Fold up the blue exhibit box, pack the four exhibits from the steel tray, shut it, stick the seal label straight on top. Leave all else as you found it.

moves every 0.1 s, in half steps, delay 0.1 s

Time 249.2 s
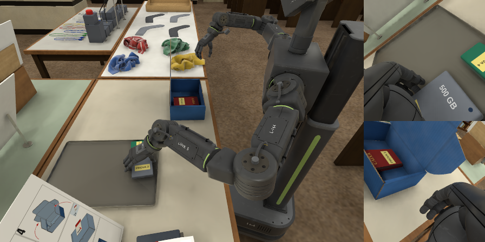C541 R531623533505600493410501456045t513511604i518568605m503568605r489569602l477570592e620592567 L460658376497600509598501517076t513508604i517416606m504423605r490423602l476412585e540604326

Lt500480503m500508499
Lt499480503i500507501m500512499r500505501
Lr500506501l500498499
hold
Lr501504500
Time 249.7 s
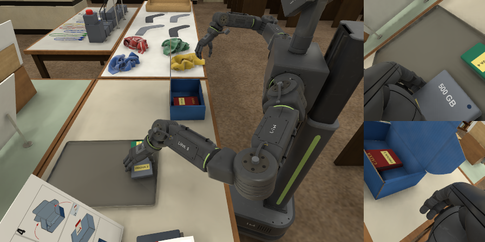C541 R531623533505600493410501456045t513511604i518568605m503568605r489569602l477570592e620592567 L460658376498600509599501517072t514507604i517422607m503423606r489423602l476411585e540604326

Lt498480503l500501501
L503488500
L503468500500502500500
L508440506500508500500
L519412515500518500500
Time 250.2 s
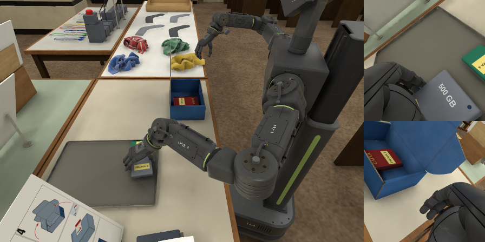C541 R531623533505600493410502456045t513511604i518568605m503568605r489569602l477570592e620592567 L460654377498600509599501516071t513507604i517422607m503423606r490423602l476412586e541603326

L535402525499532501500
L549408534499548501500
L557426537500560500500
L560448537500568500500
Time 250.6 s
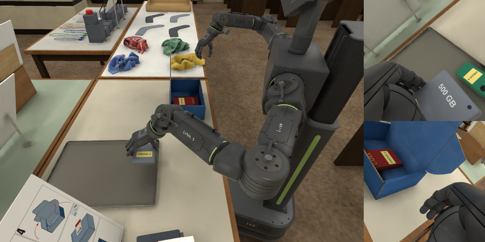C541 R531623533505600493410501456045t513511604i518568605m503568605r489569602l477570592e620592567 L466640381499600508600501494071t513507604i517422607m503423606r490423602l476412586e544599323

L560462534503572500500
L560474534503572500500
L559478532503572500500
L557482534500570500500
